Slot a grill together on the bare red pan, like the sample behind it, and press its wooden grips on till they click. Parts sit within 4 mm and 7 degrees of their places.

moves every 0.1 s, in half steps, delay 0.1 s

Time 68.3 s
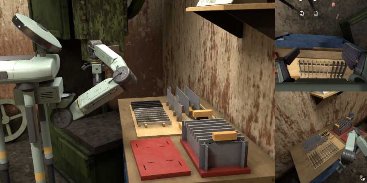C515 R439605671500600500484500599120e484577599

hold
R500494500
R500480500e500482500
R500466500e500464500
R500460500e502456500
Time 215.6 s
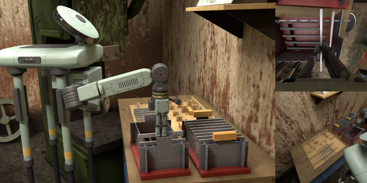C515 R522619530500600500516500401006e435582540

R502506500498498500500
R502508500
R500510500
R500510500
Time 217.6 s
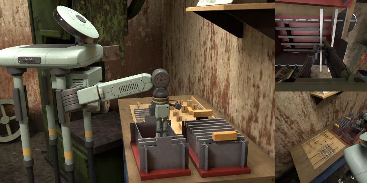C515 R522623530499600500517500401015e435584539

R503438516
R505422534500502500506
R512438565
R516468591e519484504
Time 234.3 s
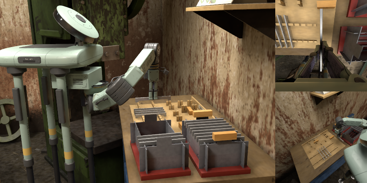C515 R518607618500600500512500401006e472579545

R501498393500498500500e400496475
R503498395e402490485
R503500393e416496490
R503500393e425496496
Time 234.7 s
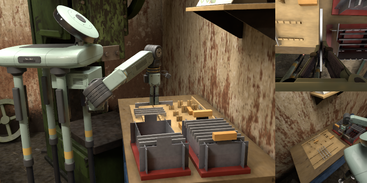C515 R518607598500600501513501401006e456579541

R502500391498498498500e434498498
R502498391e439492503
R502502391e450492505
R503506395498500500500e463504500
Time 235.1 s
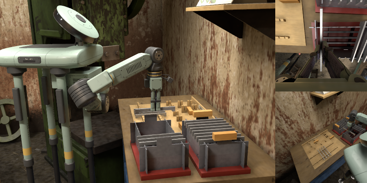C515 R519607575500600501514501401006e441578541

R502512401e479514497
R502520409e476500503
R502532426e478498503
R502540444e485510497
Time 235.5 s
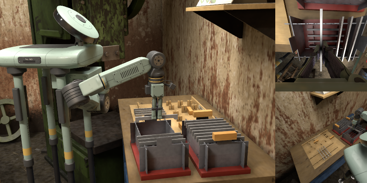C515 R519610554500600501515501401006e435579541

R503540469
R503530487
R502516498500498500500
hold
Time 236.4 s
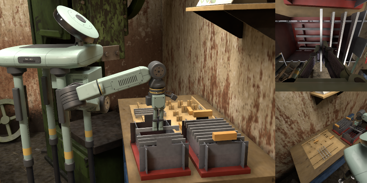C515 R519619546500600500515500401006e433583540

R498508500
R500508500
R500508500
R500508500
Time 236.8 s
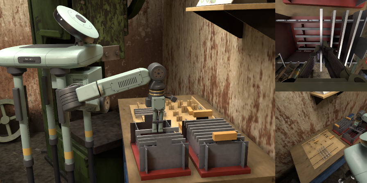C515 R519621546500600500515500401006e432584539

R500508500
R500508500
R500508500
R500508500
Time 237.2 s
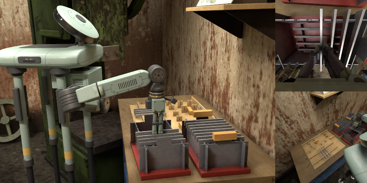C515 R519623546500600500515500401006e432584539

R500508500
R500506500
hold
hold
R500500500
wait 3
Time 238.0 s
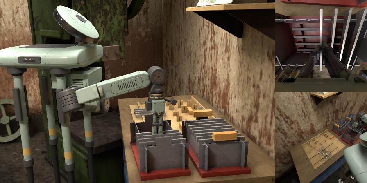C515 R519624546500600500515500401006e432585539

R500500500500500500510
R500500500500500500509
hold
hold
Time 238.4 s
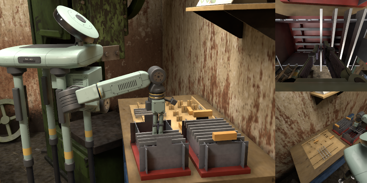C515 R519624546500600500515500401015e432585539

R500494500
R500478500
R499456506
R500428520
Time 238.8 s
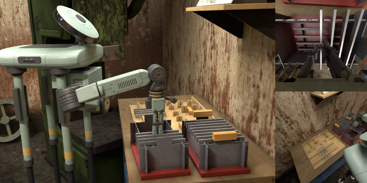C515 R519621546500600500515500401015e432584539

R499416541500500500506
R500432572e519464512
R499460595e527488502
R499492605500502502500e528498498
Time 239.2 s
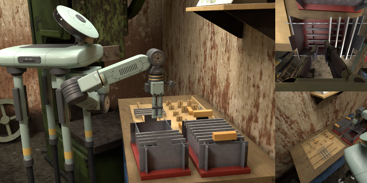C515 R519606557500600500515500401021e435576542

R498512609
R498522611e529494502
R498528611e537498500
R498530611502502500500e549504497
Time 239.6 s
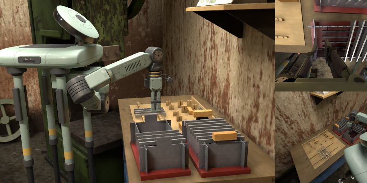C515 R518608580500600499514500401021e440575542

R498528611e552494503
R497528607e552480513
R498530611e563480517
R498530609502502500500e583500514
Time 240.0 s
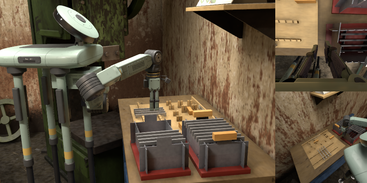C515 R518614603500600499513499401021e451572544

R498530609e604516514
R499528607e612520522
R498528609e617516535
R498528609500502500500e621520547
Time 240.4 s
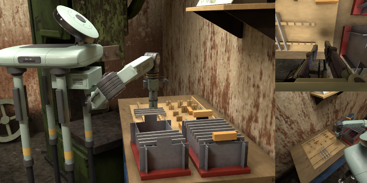C515 R518620626500600499513499401021e472573547

R498528611e622520559
R498530609e612516569
R497532607e601514576
R499534605502502500500e596522583
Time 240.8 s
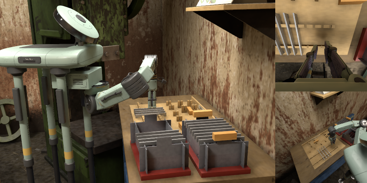C515 R517627652500600499512499401021e502577564

R500542600e582516584
R499550588e562508574
R500550566e552528558
R500542537e540546532
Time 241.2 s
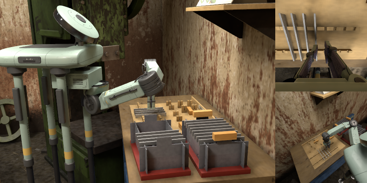C515 R516637671500600499511499401021e517581581

R501530512e521536510
R500514502
hold
hold
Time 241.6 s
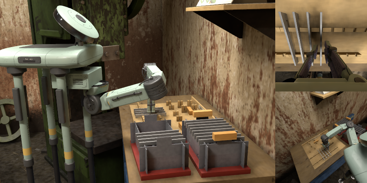C515 R516641672500600499511499401021e520585583

R500514500
R500530500
R500534500
R500528500
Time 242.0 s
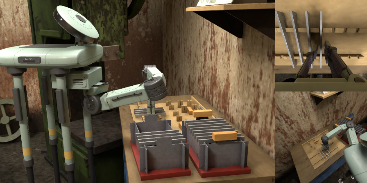C515 R517645672500600499511500401021e520587582

R500516500
hold
hold
R500500500500500500479
hold
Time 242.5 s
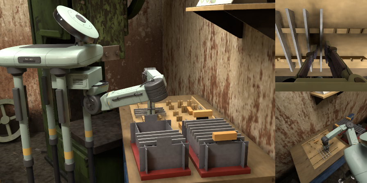C515 R517647672500600500511500401021e521588582

hold
hold
hold
hold
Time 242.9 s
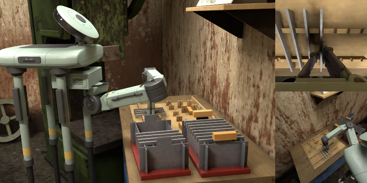C515 R517648672500600500511500401006e521588582

hold
hold
hold
hold
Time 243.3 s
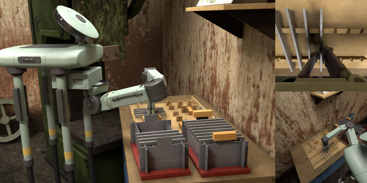C515 R517648672500600500511500401006e521588582

R500482500
R500462500
R501432496
R500408490
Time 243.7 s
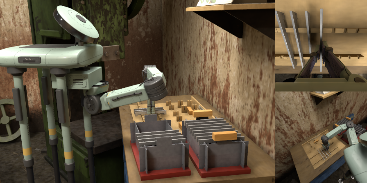C515 R517642672500600500511500401006e520586582

R499398478e478466484
R501402467e474474477
R501410451e467480464
R501418432e461488453
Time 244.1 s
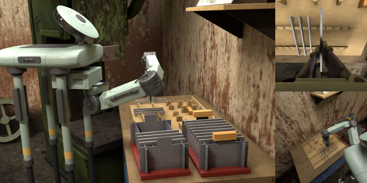C515 R517621667500600500511500401006e515579579

R500438416
R501458403
R502478397498498500500e429508422
R503492393e405496417
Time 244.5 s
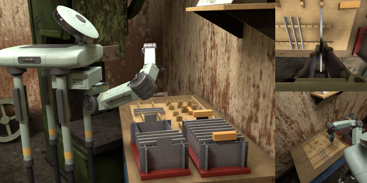C515 R517609649500600500511500401006e506579567

R502498391e394494421
R501498393500498500500e392498432
R503498393e391500442
R501496393e393500454
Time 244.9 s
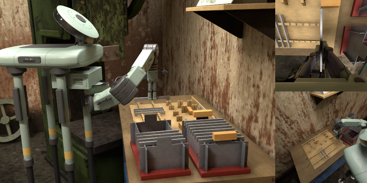C515 R517609626500600501513501401006e485579550

R501496393498500500500e394494466
R503496393e396492474
R501498393498498500500e404494483
R501498393e408490492
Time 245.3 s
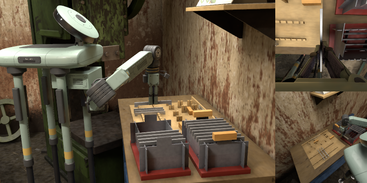C515 R517608600500600500513500401006e457579541

R501498393e423498495
R503496395e432494499
R503500395e446502498
R501504393498498500500e449498503
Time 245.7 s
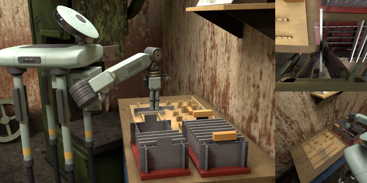C515 R518608577500600500514500401006e442579540

R502512399e456498504
R502518407e469506501
R501530424
R502542444e481516496
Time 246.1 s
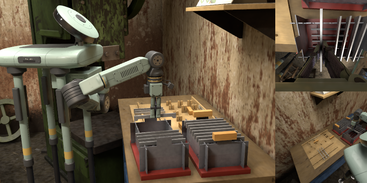C515 R518611559499600500515500401006e435579541

R504538470e482500502
R501528487e486496503
R502514498e493494504
hold
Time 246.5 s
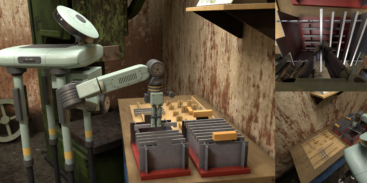C515 R518618553499600500515500401006e432581540

R500500502
hold
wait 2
R500500500
R502504500
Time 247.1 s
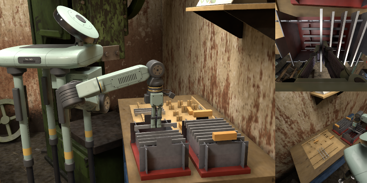C515 R518619553500600500515500401006e432581541

R502506500
R500508500
R500508500
R500508500
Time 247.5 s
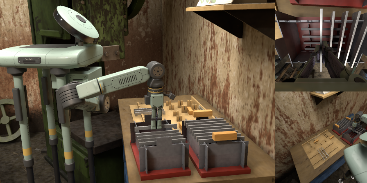C515 R518620553500600500515500401006e432581540

R500508500
R500510500
R500510500
R500508500502500500500
